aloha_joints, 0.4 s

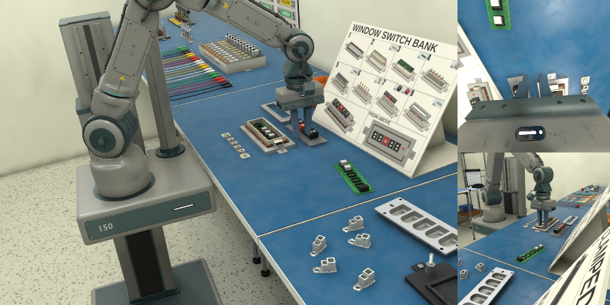R joints -66 23 12 105 -6 53 83, 178 467 62, 0 0 -100, -4 -100 0, 20. Torso joints 401. Base. Camera 1250 28 601, -87 20 -45, 28 95 -12
[-1.150, 0.397, 0.215, 1.832, -0.100, 0.920, 1.446, 0.18, 0.401, 0.000, 0.000, 0.000]

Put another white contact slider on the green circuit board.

[-1.278, 0.287, 0.276, 1.998, -0.097, 0.867, 1.582, 0.18, 0.401, 0.000, 0.000, 0.000]
